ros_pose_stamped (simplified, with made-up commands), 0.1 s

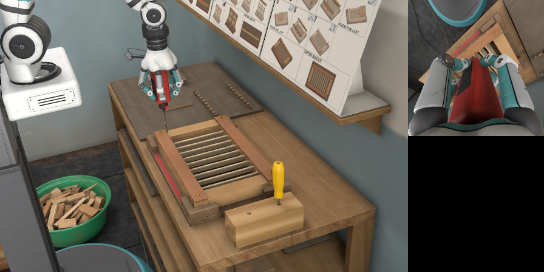R 402 -91 246, -1 0 -100, 100 -7 -1, 39, tips 0 -29 145, 27 -11 146, 20 19 145, -7 25 144, -24 -3 144. Base. Camera 82 -1422 882, 27 82 -50, 93 -35 -8
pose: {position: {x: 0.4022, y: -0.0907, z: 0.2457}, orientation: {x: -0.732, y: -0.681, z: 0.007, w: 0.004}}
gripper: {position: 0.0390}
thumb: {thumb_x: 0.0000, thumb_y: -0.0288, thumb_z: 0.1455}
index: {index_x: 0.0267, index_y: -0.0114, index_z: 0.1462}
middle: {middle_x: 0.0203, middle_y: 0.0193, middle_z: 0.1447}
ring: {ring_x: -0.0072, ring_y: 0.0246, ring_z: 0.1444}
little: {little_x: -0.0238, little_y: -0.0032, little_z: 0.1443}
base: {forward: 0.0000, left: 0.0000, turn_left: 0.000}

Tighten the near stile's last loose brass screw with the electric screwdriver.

pose: {position: {x: 0.4027, y: -0.0293, z: 0.2481}, orientation: {x: -0.756, y: -0.655, z: 0.003, w: 0.005}}
gripper: {position: 0.0237}
thumb: {thumb_x: 0.0000, thumb_y: 0.0002, thumb_z: 0.1285}
index: {index_x: -0.0143, index_y: -0.0001, index_z: 0.1173}
middle: {middle_x: -0.0018, middle_y: -0.0092, middle_z: 0.1207}
ring: {ring_x: 0.0095, ring_y: -0.0069, ring_z: 0.1197}
little: {little_x: 0.0092, little_y: 0.0074, little_z: 0.1194}
base: {forward: -0.0001, left: 0.0002, turn_left: 0.000}
